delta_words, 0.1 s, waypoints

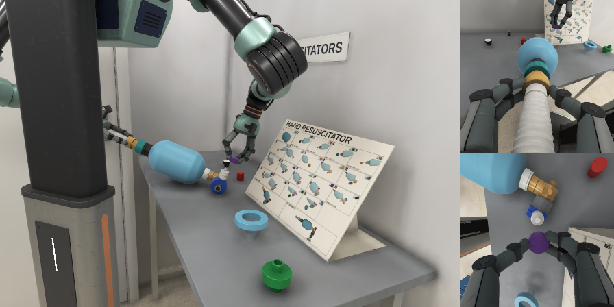R 24 254 921, -32 95 2, 86 28 43, 21, tips 0 -19 143, 12 19 146, -12 19 145. L -373 243 1037, 88 46 -9, -5 -11 -99, 32, tips 0 25 144, 12 -25 146, -12 -24 145. Base. Camera 396, 1 25 97, 100 -4 0

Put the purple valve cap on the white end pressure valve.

R left 11 down 13 away 14 tipaway 0 close 15t500534481i500469485m500469486 L right 0 tipaway 0 close 15t500463481i500534484m500532485 B499500500
